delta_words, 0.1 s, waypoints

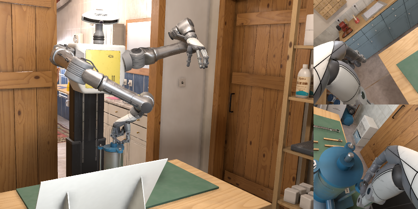R -151 443 1536, 0 100 0, -99 0 13, 0, tips 18 39 122, 19 63 123, 7 48 68, -11 46 61. L 203 73 1780, 0 100 0, -56 0 83, 104, tips 9 10 133, 25 -112 135, 7 -113 135, -11 -113 131. Base. Camera 626, 1 16 99, 100 -4 0

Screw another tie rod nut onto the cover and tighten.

R right 1 near 1 cw 17 close 1t501508498i501492496m500500500r500499501 L right 0 tipaway 0 B500500500
